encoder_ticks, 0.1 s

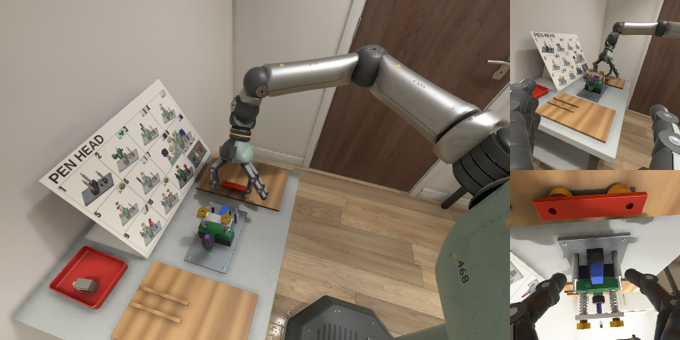R joints 98 53 -105 85 -60 36 -51, 584 -229 81, -2 59 -81, -100 -2 1, 68, tips 0 -43 144, 23 101 130, 0 43 146, -23 102 130. L joints -21 59 36 112 -58 50 142, 444 313 225, 34 -94 -7, -94 -35 6, 126, tips 0 76 145, 23 -74 147, 0 -74 147, -23 -74 147. Torso joints 641. Base. Camera 435 167 642, 14 -65 -74, -96 -27 7
3162,2647,852,3013,1365,2456,1468,68,0,-43,144,23,101,130,0,43,146,-23,102,130,1809,2723,2463,3325,1383,2617,3668,126,0,76,145,23,-74,147,0,-74,147,-23,-74,147,641,0,0,2048

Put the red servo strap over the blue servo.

3188,2650,836,3015,1332,2431,1456,89,0,-55,144,23,102,130,0,55,146,-23,102,130,1809,2723,2463,3325,1383,2617,3668,126,0,76,145,23,-74,147,0,-74,147,-23,-74,147,641,0,0,2048
